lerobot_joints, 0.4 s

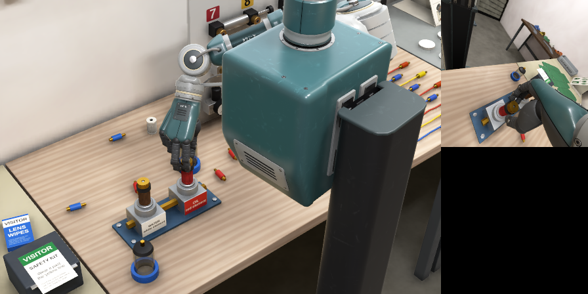R joints 64 46 -94 98 -73 57 102, 408 -79 138, -1 0 -100, -45 89 0, 32, tips 15 24 124, 24 70 126, 5 71 126, -10 42 57, -22 41 52. Torso joints 858. Base. Camera -480 707 1136, 55 -55 -63, -70 -71 1
{"j1.pos": 64.1, "j2.pos": 46.4, "j3.pos": -94.1, "j4.pos": 97.6, "j5.pos": -73.1, "j6.pos": 57.4, "j7.pos": 101.6, "grip.pos": 33, "thumb_x.pos": 15.3, "thumb_y.pos": 23.6, "thumb_z.pos": 124.3, "index_x.pos": 23.9, "index_y.pos": 69.7, "index_z.pos": 125.8, "middle_x.pos": 5.4, "middle_y.pos": 70.5, "middle_z.pos": 125.7, "ring_x.pos": -9.8, "ring_y.pos": 41.7, "ring_z.pos": 56.9, "little_x.pos": -22.0, "little_y.pos": 40.7, "little_z.pos": 51.6, "t1.pos": 858.4, "forward.pos": 0.0, "left.pos": 0.0, "turn_left.pos": 0.0}

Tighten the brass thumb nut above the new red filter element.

{"j1.pos": 68.4, "j2.pos": 31.9, "j3.pos": -97.1, "j4.pos": 85.7, "j5.pos": -72.9, "j6.pos": 85.4, "j7.pos": 64.3, "grip.pos": 41, "thumb_x.pos": 15.4, "thumb_y.pos": 19.8, "thumb_z.pos": 124.3, "index_x.pos": 23.5, "index_y.pos": 74.8, "index_z.pos": 125.4, "middle_x.pos": 6.4, "middle_y.pos": 74.5, "middle_z.pos": 125.7, "ring_x.pos": -9.7, "ring_y.pos": 40.8, "ring_z.pos": 62.6, "little_x.pos": -22.0, "little_y.pos": 40.4, "little_z.pos": 56.9, "t1.pos": 858.4, "forward.pos": 0.0, "left.pos": -0.1, "turn_left.pos": 0.0}
